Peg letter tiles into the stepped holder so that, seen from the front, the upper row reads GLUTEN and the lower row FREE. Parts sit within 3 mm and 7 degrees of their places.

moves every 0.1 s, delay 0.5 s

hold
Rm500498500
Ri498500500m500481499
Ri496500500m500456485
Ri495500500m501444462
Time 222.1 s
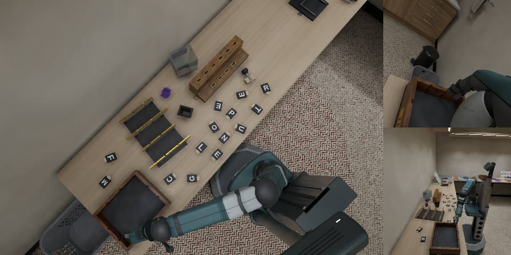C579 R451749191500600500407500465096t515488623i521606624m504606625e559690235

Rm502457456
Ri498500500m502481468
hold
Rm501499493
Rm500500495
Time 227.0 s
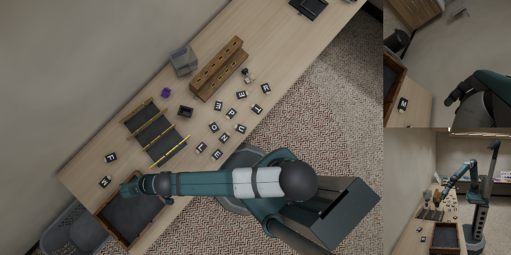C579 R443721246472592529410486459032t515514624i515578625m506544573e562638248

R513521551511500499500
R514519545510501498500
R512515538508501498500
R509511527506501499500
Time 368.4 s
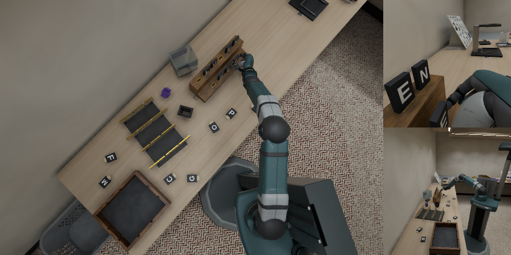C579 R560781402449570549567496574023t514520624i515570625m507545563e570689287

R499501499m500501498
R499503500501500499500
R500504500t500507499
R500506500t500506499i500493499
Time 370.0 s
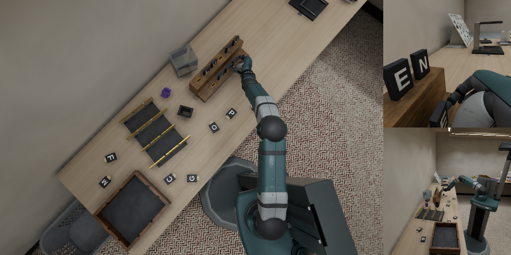C579 R560787402449570550566495575023t514520624i515571626m507544566e570694288

Rt500497500i500503500
Rt500495500i500505500
R500499499t500495500
R501498499
R504494497
R506489494500501500500
R506482491
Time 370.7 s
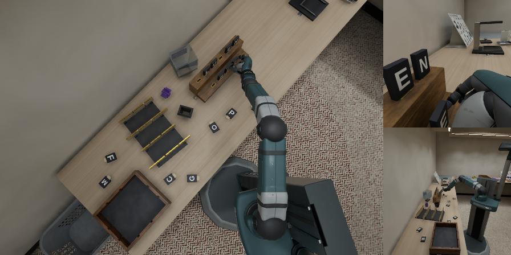C579 R560787402449570550566495575026t515518624i515573626m507544566e570694288

R502475490t500496500i500507500m500500503
R492467491500499500500i500508499m500499505
R482460493500497500500t500496500m500500506
R473455495500496500500i500503500
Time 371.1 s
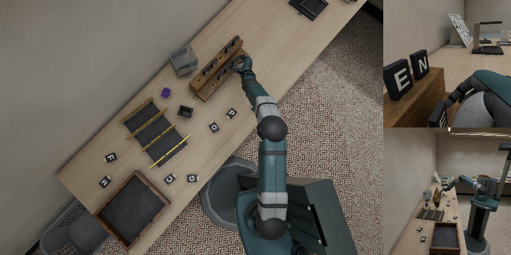C579 R561785401449570550567495574031t514514624i515576626m507544566e571691287

R466454495500495500500t501499500m500500503
R460459494499494500500
R456467492499493500500
R451477491500493501500
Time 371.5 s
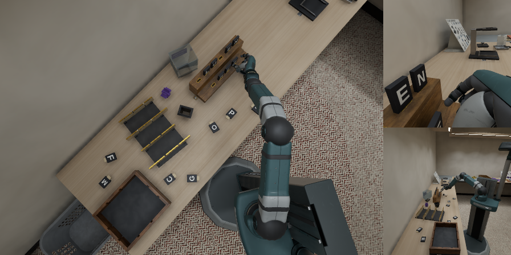C579 R560773397449570550566495575037t514511624i515583625m507543570e570678282

R446487488500492501500
R443495485500491501500
R442498483500491500500
R442499481499491500500
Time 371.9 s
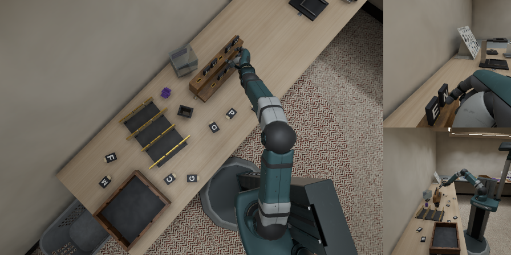C579 R545755394445570545560495580040t515510624i515585626m507543574e564667275

R442500479499491501500
R443500476500491501500
R445500474500491501500
R446500472500491501500
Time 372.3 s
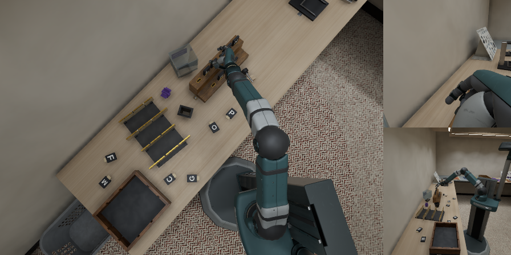C579 R522750388439570539550496586040t515510624i515585626m507543574e555665272

R446500471499491500500
R447500469499491500500
R449500467500491501500
R450500465500491501500
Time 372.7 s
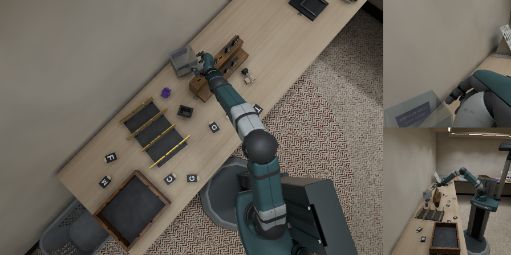C579 R497749378434569530538496592040t515510624i515585626m507543574e547664268

R451499464499491501500
R453499463499491500500
R454500461499491500500
R456500459500491501500
